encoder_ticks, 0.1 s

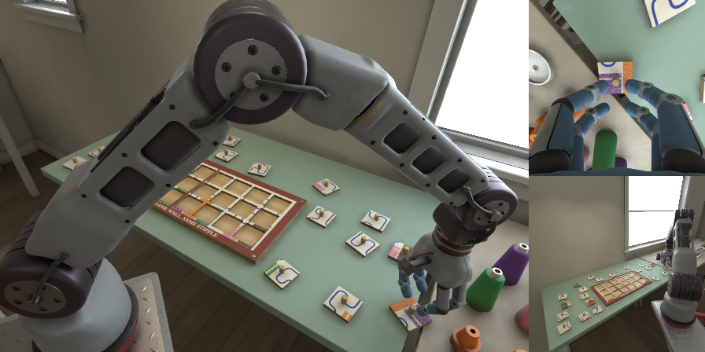R joints 109 40 88 0 53 -108, 101 -586 49, 0 1 -100, 100 -3 0, 21, tips 18 -18 147, 18 19 146, -18 19 146, -18 -19 146. Torso joints 335. Base. Camera -123 -160 604, 74 -32 -59, -39 -92 1
3291,2498,3048,2049,2652,821,21,18,-18,147,18,19,146,-18,19,146,-18,-19,146,335,0,0,2048

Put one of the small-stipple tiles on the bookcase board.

3292,2511,3054,2043,2629,824,13,18,-13,147,18,16,146,-18,16,146,-18,-16,146,334,0,0,2048
